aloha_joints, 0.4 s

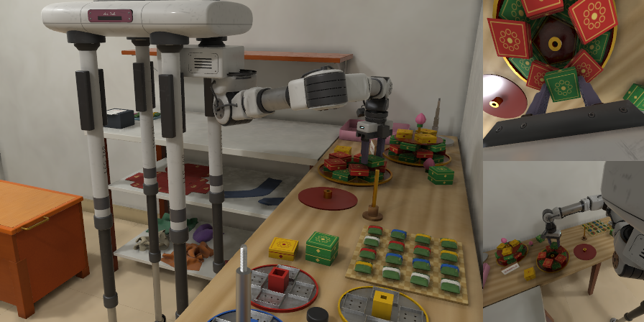R joints 39 105 -90 116 -77 84 -61, 650 150 78, 0 0 -100, 67 75 0, 53. Torso joints 563. Base. Camera 654 -1218 479, -29 91 -30, 95 31 1
[0.676, 1.826, -1.573, 2.030, -1.345, 1.461, -1.072, 0.49, 0.563, 0.000, 0.000, 0.000]

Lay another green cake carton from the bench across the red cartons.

[0.679, 1.821, -1.581, 2.039, -1.360, 1.450, -1.065, 0.61, 0.563, 0.000, 0.000, 0.000]
